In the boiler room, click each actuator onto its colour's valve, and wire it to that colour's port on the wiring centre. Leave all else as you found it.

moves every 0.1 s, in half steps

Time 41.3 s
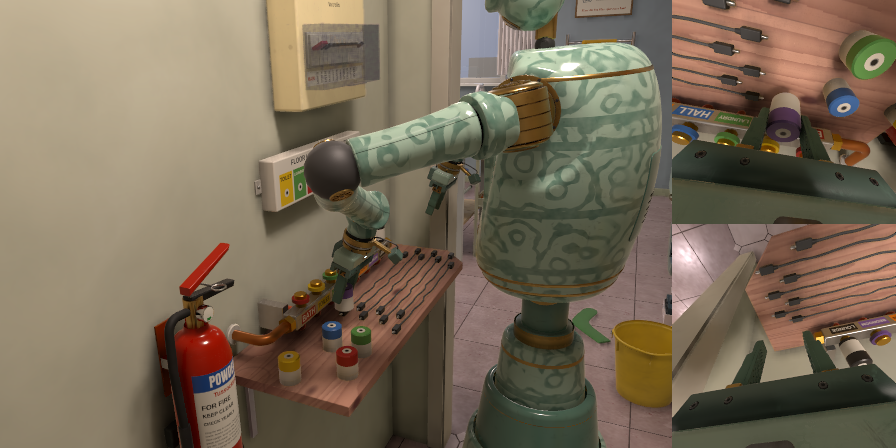C517 R566617642468594516453499412052e653580646 L502633537473595515449499414041e499546469

L580452585498518501500e488488592
L582456589500520500500e493486601
L575460594502520499500
L566464602502520499500
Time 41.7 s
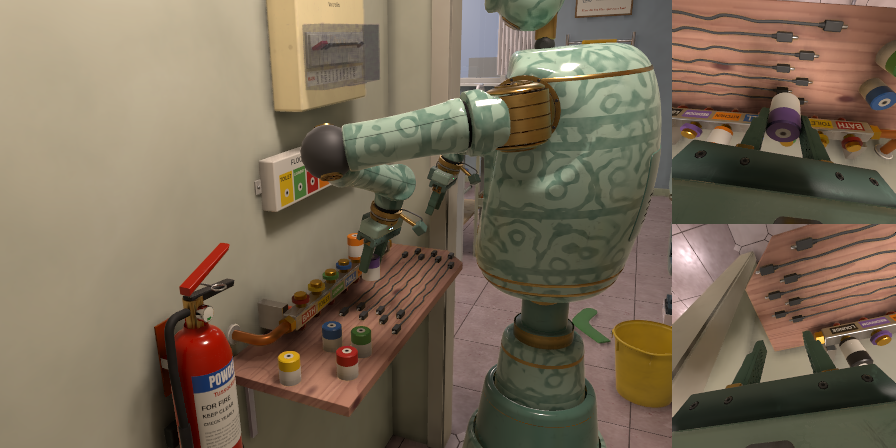C517 R566617642468594516453499412052e653580646 L516625553475595517439498420041e497543489

L548472612500520500500
L532480621500522500500
L519488625502520499500
L510492624502520499500
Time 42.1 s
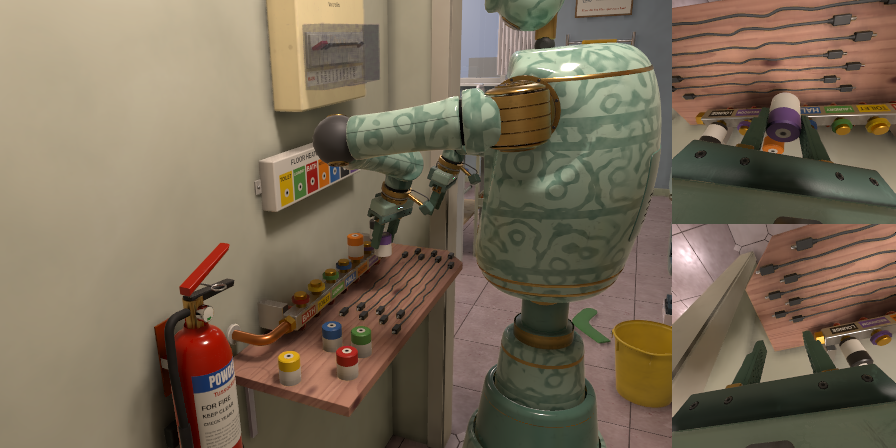C517 R566617642468594516453499412052e653580646 L525620581478595521427498431041e502542511

L503494623502520499500
L497496619502518499500
L478504595503512501500
L459512566503506501500
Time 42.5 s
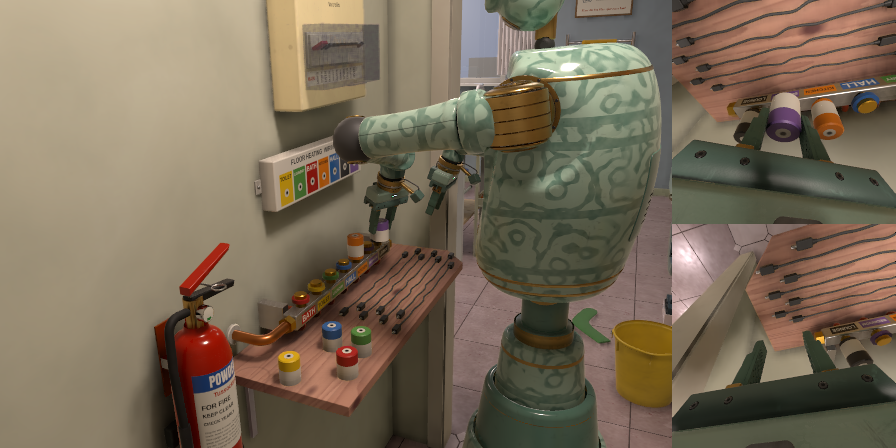C517 R566617642468594516453498412052e653580646 L524619604481595523420499441041e511546527

L451512538
L457512521
L473506509
hold
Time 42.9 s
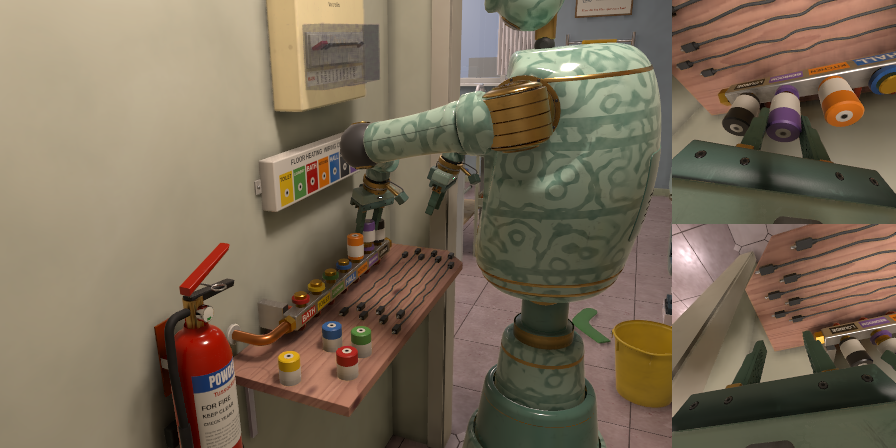C517 R565617642468594516453498412052e653580646 L517622610481595524419499441041e514548529

hold
hold
hold
L499504498
L499510498
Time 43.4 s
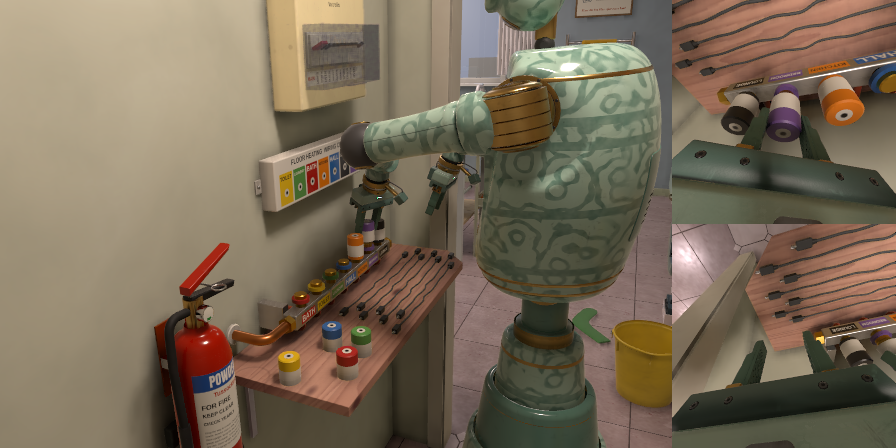C517 R566617642468594515453498412052e653580646 L516622610481595524419499441041e514549529

L499514498
L502516499
L502518499
L500518500
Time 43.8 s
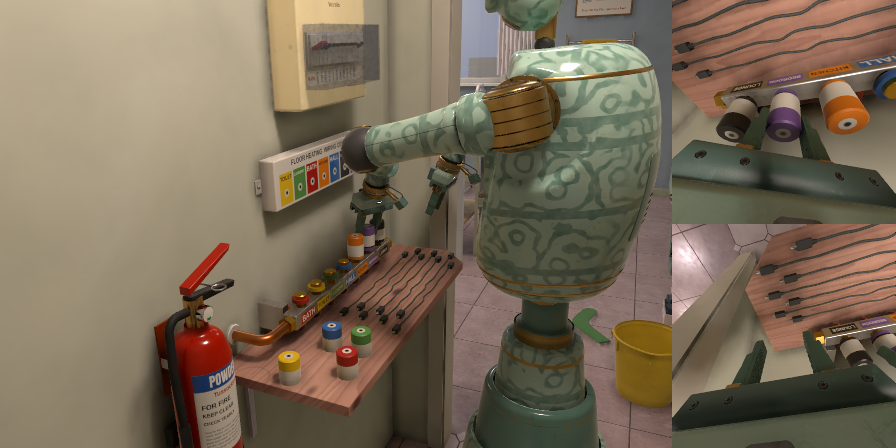C517 R566617642468594515453498412052e653580646 L516625610481595524419499441041e514551529

L499522498
L499528498
L499534498
L499536498
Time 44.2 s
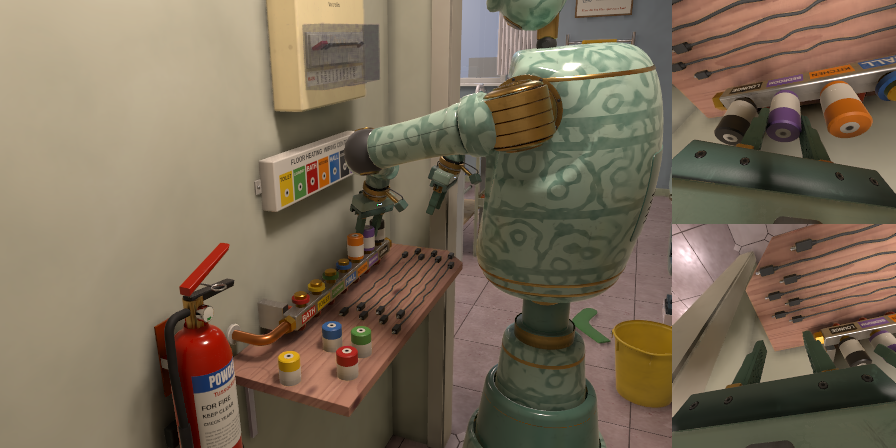C517 R566617642468593516453498412052e653580646 L516626610481595525419499441041e515552530

L499528498
L499516498
L499506498
L499500498
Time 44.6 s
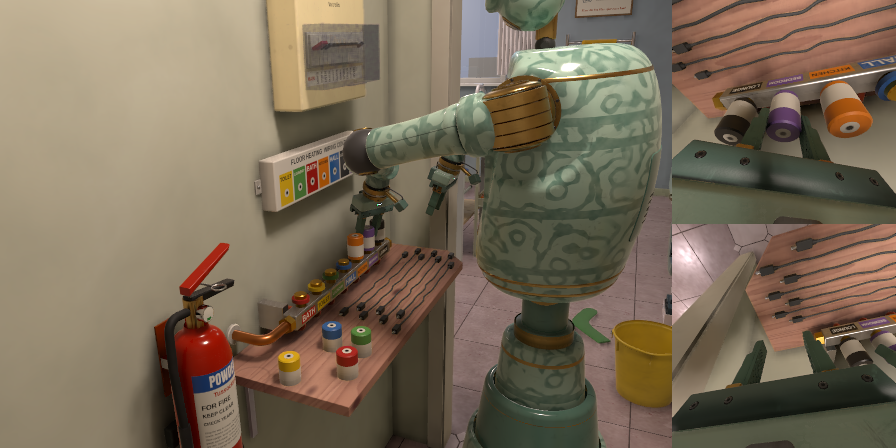C517 R566617642468594515453498412052e653580646 L516626610481595525419499441041e515552529

L499498498
hold
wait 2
L499498498500500500511
hold
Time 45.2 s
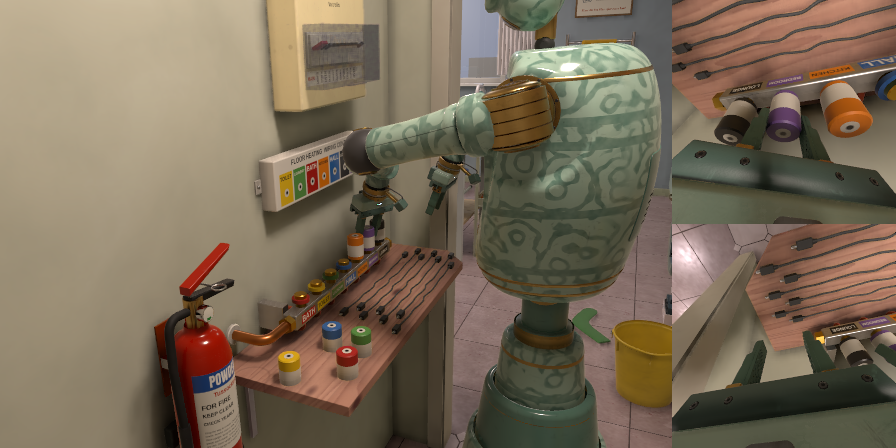C517 R566617642468594515453498412052e653580646 L516626610481595524419499441049e515552529

hold
L502498499
L504490498
L507474495500498500500e492480497
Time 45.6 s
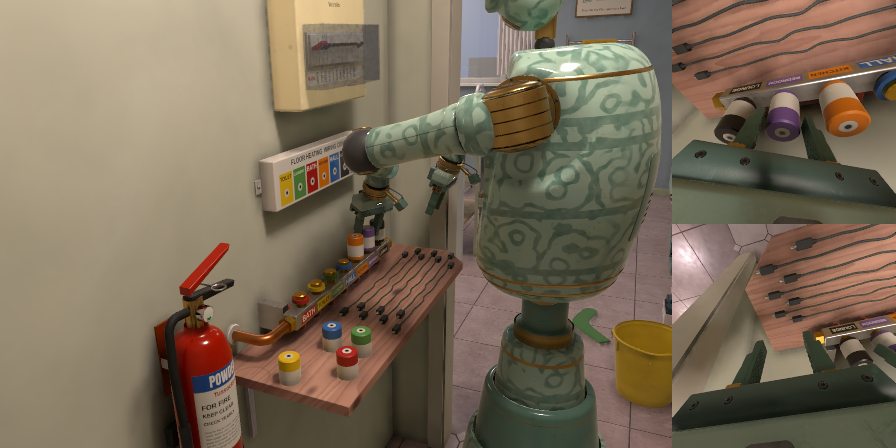C517 R566617642468594515453498412052e653580646 L516625610481595524419499441052e514551529

L510450487500496500500e483460492
L515426474500492500500e474442485
L505436446500488500500
L487474410500486500500
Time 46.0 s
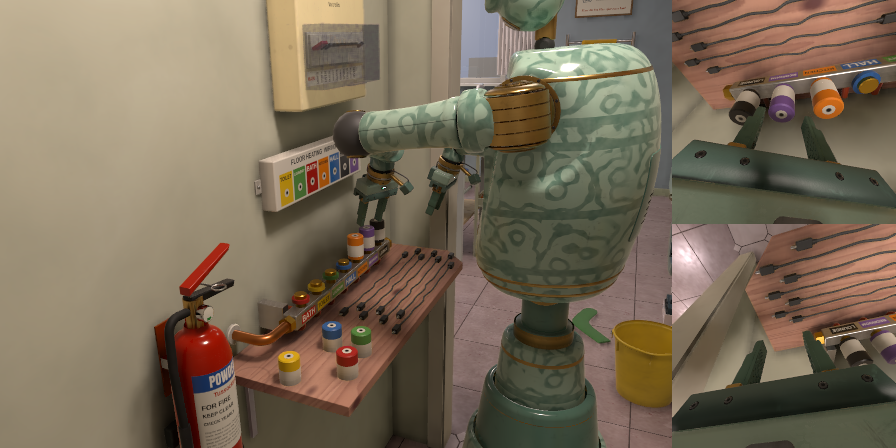C517 R566617642468594515453498412052e653580646 L518613605479595524422499437052e509541525

L472510384500484500500
L466528375499484498500
L466534375497484499500
L466536375497484499500
